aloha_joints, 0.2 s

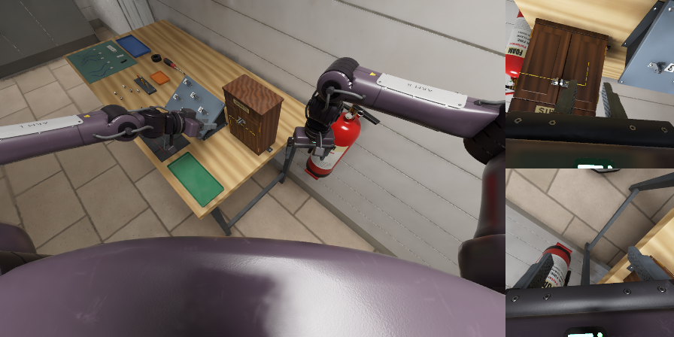R joints 87 37 -94 95 -84 -3 148, 487 -155 137, 0 0 -100, 0 100 0, 110. L joints 90 67 -116 106 -11 0 89, 586 195 169, 60 -54 -59, 60 79 -11, 36. Torso joints 790. Base. Camera 123 5 664, 50 3 -87, 6 -100 0
[1.578, 1.178, -2.031, 1.845, -0.198, 0.001, 1.554, 0.33, 1.514, 0.643, -1.648, 1.661, -1.463, -0.057, 2.587, 1.00, 0.790, 0.000, 0.000, 0.000]

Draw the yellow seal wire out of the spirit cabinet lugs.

[1.502, 1.165, -2.027, 1.821, -0.008, 0.016, 1.442, 0.33, 1.514, 0.643, -1.649, 1.661, -1.462, -0.057, 2.587, 1.00, 0.790, 0.000, 0.000, 0.000]
